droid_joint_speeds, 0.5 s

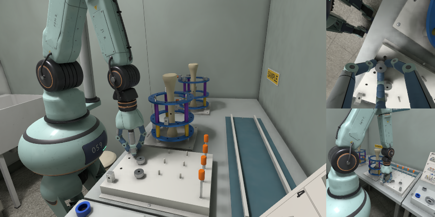R joints 10 19 143 4 13 -13, 285 -52 17, 0 0 -100, 100 -1 0, 21, tips 0 -18 146, 16 10 146, -17 10 146. Torso joints 313. Base. Camera 560 -535 349, -29 90 -33, 96 29 -6

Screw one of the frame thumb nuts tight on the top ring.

[0.00, -0.07, 0.00, -0.01, 0.07, 0.03, 0.96, 0.000, 0.000, 0.000, 0.000, 0.000, 0.000, 0.000, 0.000, 0.000, 0.000, 0.000, 0.000, 0.000]
